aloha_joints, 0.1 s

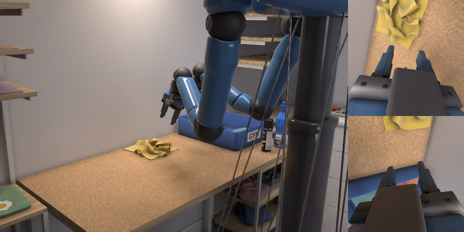R joints -14 12 109 -9 -97 -93, 568 -131 197, 43 -5 -90, 88 26 41, 48. L joints -27 9 113 -9 -97 -52, 521 32 196, 44 -5 -90, -87 -26 -41, 49. Torso joints 706. Base. Camera -602 1085 615, 69 -67 -26, -69 -72 1
[-0.465, 0.163, 1.972, -0.152, -1.701, -0.912, 0.52, -0.243, 0.212, 1.909, -0.158, -1.692, -1.628, 0.52, 0.706, 0.000, 0.000, 0.000]

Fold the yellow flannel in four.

[-0.453, 0.169, 1.955, -0.136, -1.705, -0.927, 0.52, -0.246, 0.218, 1.891, -0.155, -1.699, -1.624, 0.52, 0.706, 0.000, 0.000, 0.000]
